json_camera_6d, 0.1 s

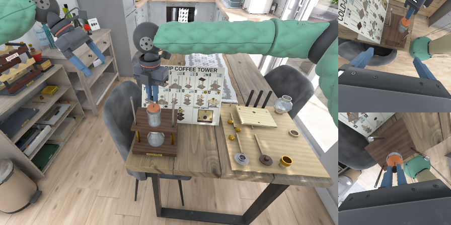R -61 -58 623, 0 75 66, 91 28 -32, 13. L -266 -173 602, 53 67 52, -10 65 -75, 110. Base. Camera 646, 0 -75 -66
{"right": {"position": [-0.061, -0.058, 0.623], "rotation": [0.420, -0.598, 0.682, 0.908, 0.277, -0.315], "gripper": 0.013}, "left": {"position": [-0.266, -0.173, 0.602], "rotation": [0.845, -0.346, -0.408, -0.096, 0.653, -0.751], "gripper": 0.110}, "base": [0.000, 0.000, 0.000]}

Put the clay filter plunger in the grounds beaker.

{"right": {"position": [-0.061, -0.056, 0.625], "rotation": [0.420, -0.598, 0.683, 0.908, 0.278, -0.315], "gripper": 0.009}, "left": {"position": [-0.266, -0.173, 0.602], "rotation": [0.846, -0.345, -0.407, -0.096, 0.653, -0.752], "gripper": 0.110}, "base": [0.000, 0.000, 0.000]}
